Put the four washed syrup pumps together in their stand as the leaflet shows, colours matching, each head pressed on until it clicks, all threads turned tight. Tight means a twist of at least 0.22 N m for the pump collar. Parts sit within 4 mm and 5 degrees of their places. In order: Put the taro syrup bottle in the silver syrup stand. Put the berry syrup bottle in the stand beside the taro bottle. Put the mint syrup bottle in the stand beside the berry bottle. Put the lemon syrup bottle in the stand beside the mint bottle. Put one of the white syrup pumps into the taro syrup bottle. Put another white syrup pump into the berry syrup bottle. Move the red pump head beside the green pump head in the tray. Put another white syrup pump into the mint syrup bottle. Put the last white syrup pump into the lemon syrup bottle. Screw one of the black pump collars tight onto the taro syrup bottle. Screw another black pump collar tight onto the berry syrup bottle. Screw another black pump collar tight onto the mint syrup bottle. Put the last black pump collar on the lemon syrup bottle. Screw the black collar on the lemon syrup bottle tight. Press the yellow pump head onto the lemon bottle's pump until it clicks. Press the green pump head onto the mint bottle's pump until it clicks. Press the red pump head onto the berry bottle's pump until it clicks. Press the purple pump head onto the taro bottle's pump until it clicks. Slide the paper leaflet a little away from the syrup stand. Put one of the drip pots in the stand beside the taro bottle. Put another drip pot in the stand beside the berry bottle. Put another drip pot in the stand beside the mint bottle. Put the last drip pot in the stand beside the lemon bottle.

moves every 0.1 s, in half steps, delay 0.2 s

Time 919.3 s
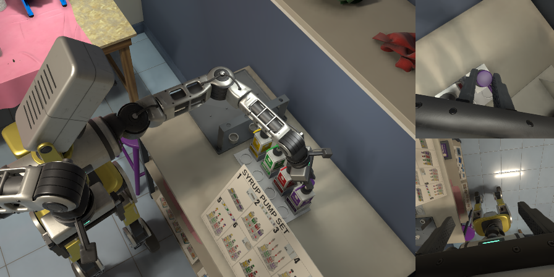C558 R452682306500600500421500438110e385653311 L596777382548586484469500405026e519724441

L500502500
L500500500
hold
hold
hold
L500500500500500500512
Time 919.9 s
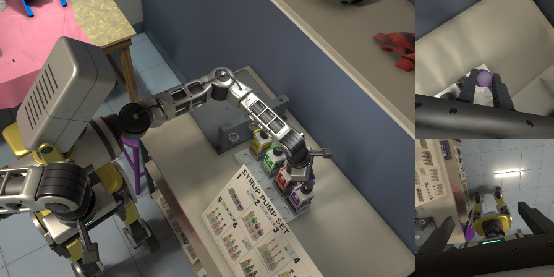C558 R452682306500600500421500438110e385653311 L596777382547587485469500405026e519725441

hold
hold
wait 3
L495492502
L489478503
L479466501499502502500
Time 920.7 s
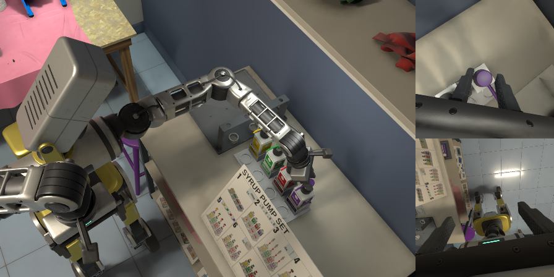C558 R452683306500600500421500438110e385653311 L596777382547587485469500405038e519724441

L472462492497508505500
L463460472494520515500
L452458448491534527500
L443460428487546534500
L441464418485554537500
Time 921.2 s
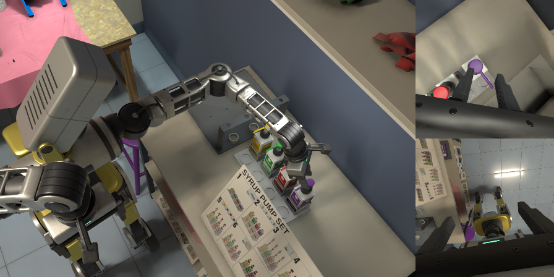C558 R452682306500600500421500438110e385653311 L589768378539589478460495409038e517723443

L441466413482556538500
L441466413481556537500e536506426
L444470421483550534500
L451474434485542528500
L462488451489530521500
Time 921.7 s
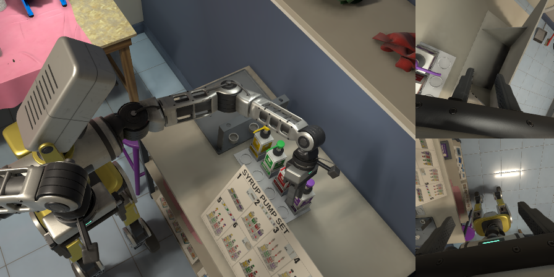C558 R452683306500600500421500438110e385653311 L573758356491589456428463440038e525725429

L478504468494516511500
L489512486498504504500
L496508495
L500502500
L500500500500500500500
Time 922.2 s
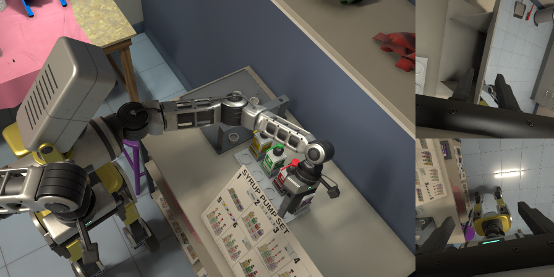C558 R452683306500600500421500438110e385653311 L566757347471584454425450457038e528727418

hold
L499506497
L497516492500502500500
L495524488
L494526486
L494524486
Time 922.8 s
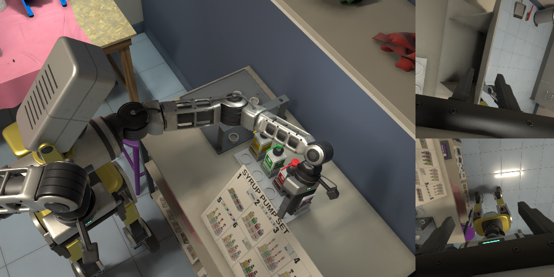C558 R452682306500600500421500438110e385653311 L565758346471584454424450457038e528727418

L493520487
L495514493
L497508496
hold
hold
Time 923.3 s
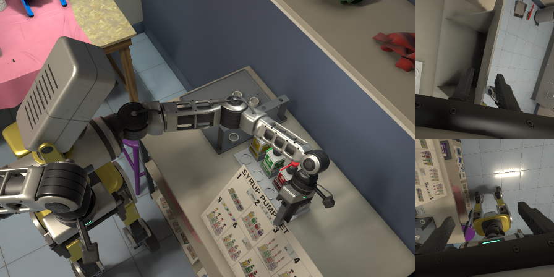C558 R452683306500600500421500438110e385653311 L564764343471584454424450458038e528729417

hold
L500498500500500500463
hold
hold
L500502500
hold
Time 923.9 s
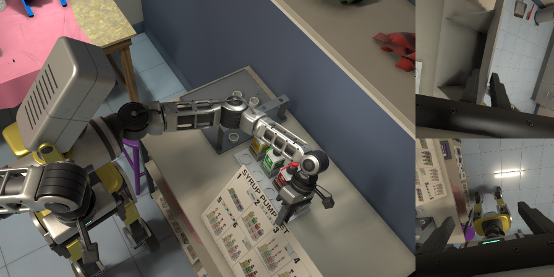C558 R452682306500600500421500438110e385653311 L564764343471584454424450458005e528729417

hold
L493500496
L484496492
L474494484
L465496480
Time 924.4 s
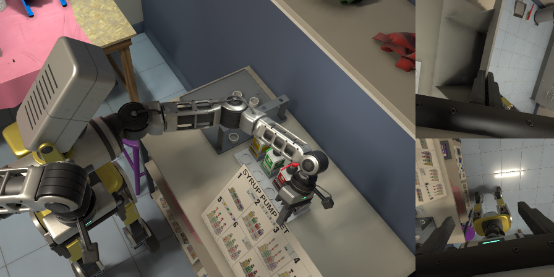C558 R452683306500600500421500438110e385653311 L563764342471584454424450458003e528729417

L465498480
L472502484
L483504489
hold
hold
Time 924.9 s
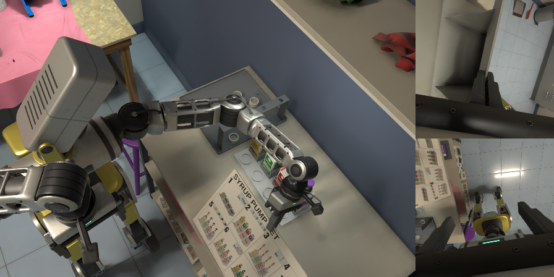C558 R452682306500600500421500438110e385653311 L555764338471584454424450458003e528730419

hold
L500502500500500500540
L500502500500500500540
L500500500500500500540
L500500500501500498515
hold
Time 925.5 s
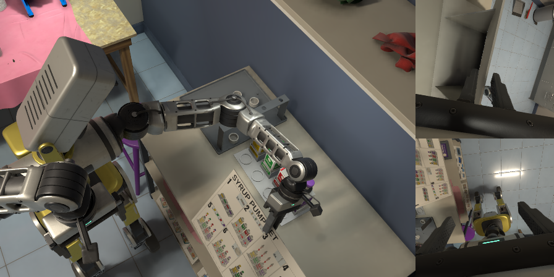C558 R452683306500600500421500438110e385653311 L555764337470584454425450458039e528730419

L500500500500500500500
hold
hold
L503492504
L508478511
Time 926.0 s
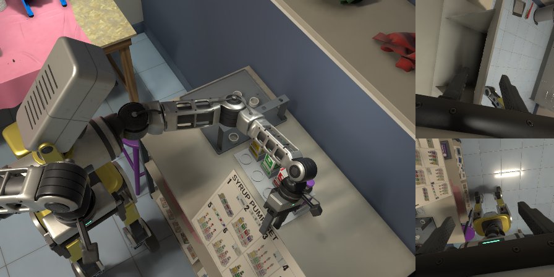C558 R452683306500600500421500438110e385653311 L555764337471584454424450457054e528730419

L511470522
L509470531501498498500
L506476550501494498500
L502482575504488497500
L497494597505484496500
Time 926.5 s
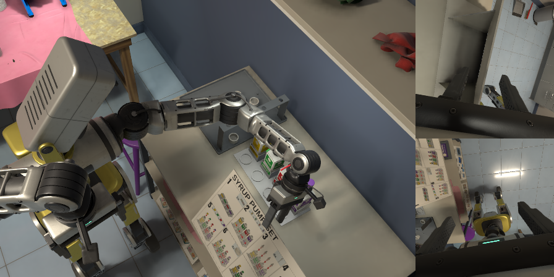C558 R452683306500600500421500438110e385653311 L556759341471584454424451457054e527728421

L491504613507482495500
L487512621509480496500
L486516623509478496500
L486520623509478496500e423464588
L485524625511480497500
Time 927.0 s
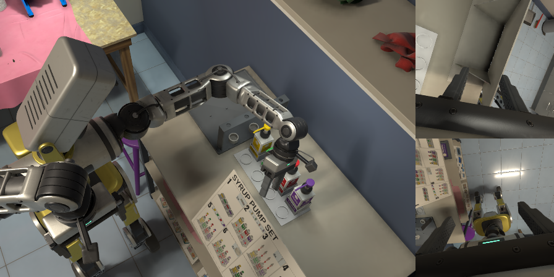C558 R452682306500600500421500438110e385653311 L555758368482587455430456444054e517721444

L486524623513480497500
L485524625513480496500
L486526623513480497500
L486526623513480497500
L488530624513478497500
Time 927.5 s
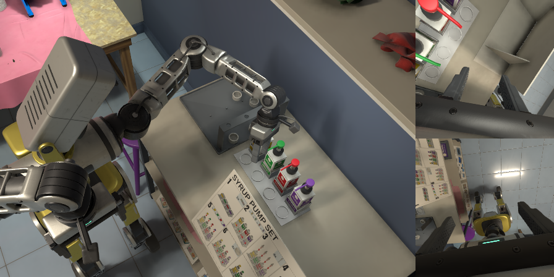C558 R452683306500600500421500438110e385653311 L551764401494592461441465427054e496712464

L488532624511478497500
L487536621511480497500
L488540620511480497500
L490544619511480497500e462508512
L492544620510480498500
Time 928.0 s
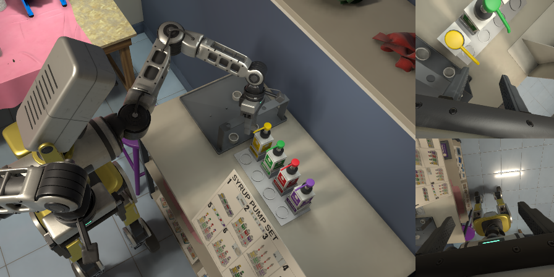C558 R452682306500600500421500438110e385653311 L548772434503595470456475414054e478707471

L490546619510480498500
L491548617511480497500
L491548617510480494500
L491550617510480494500
L490554614512480495500
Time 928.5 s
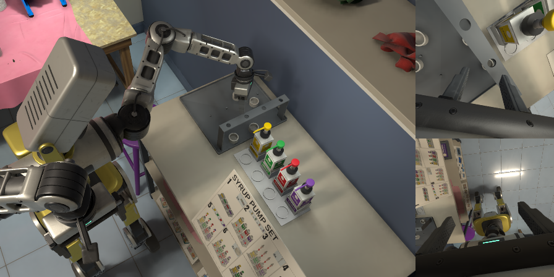C558 R452682306500600500421500438110e385653311 L545785465510597480472484405054e470710474

L490556612513480493500
L491554605512480490500
L491550592510482489500
L492544572510486489500
L496536552509490491500
